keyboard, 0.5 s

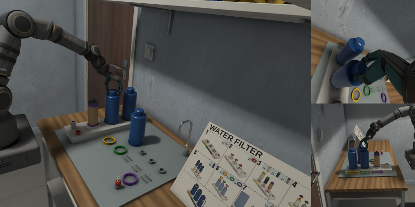R -170 388 1008, -2 100 1, 99 1 10, 34, tips 13 16 104, 21 62 105, 6 63 105. Base. Camera 608, 5 39 92, 99 -12 0

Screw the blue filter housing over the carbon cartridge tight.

> a1 e51 x15 thumb -2 -17 9 index 2 9 4 middle 0 10 5
